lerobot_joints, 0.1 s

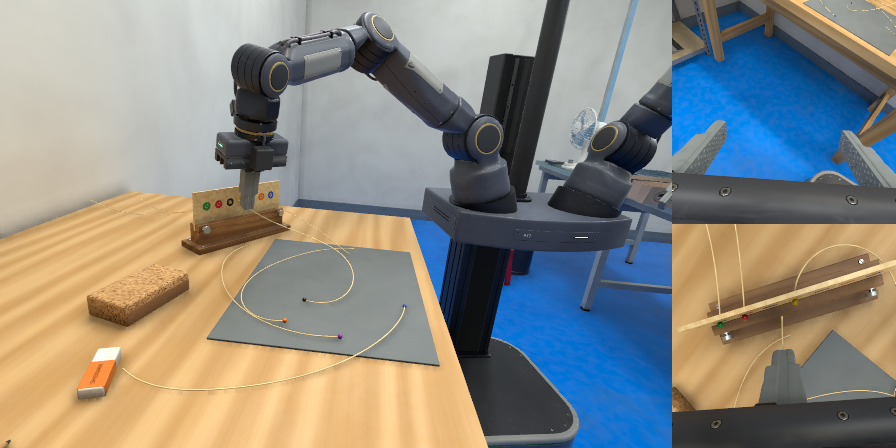R joints 78 38 40 61 -50 78 -71, 288 -712 892, -18 -11 -98, -53 85 0, 0. L joints -1 17 -5 128 66 35 57, 408 76 937, 32 -73 -60, -88 -46 10, 110. Torso joints 463. Camera 963 -636 1077, -94 12 -31, 11 99 7
{"right_j1.pos": 78.3, "right_j2.pos": 38.2, "right_j3.pos": 40.2, "right_j4.pos": 60.5, "right_j5.pos": -50.2, "right_j6.pos": 78.4, "right_j7.pos": -71.2, "right_grip.pos": 0, "left_j1.pos": -0.8, "left_j2.pos": 16.8, "left_j3.pos": -4.9, "left_j4.pos": 128.2, "left_j5.pos": 66.2, "left_j6.pos": 34.8, "left_j7.pos": 56.7, "left_grip.pos": 100, "t1.pos": 463.0}

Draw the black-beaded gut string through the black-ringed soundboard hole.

{"right_j1.pos": 78.3, "right_j2.pos": 38.2, "right_j3.pos": 40.2, "right_j4.pos": 60.5, "right_j5.pos": -50.2, "right_j6.pos": 78.4, "right_j7.pos": -71.2, "right_grip.pos": 0, "left_j1.pos": -0.8, "left_j2.pos": 16.8, "left_j3.pos": -4.9, "left_j4.pos": 128.2, "left_j5.pos": 66.2, "left_j6.pos": 34.8, "left_j7.pos": 56.7, "left_grip.pos": 100, "t1.pos": 463.0}
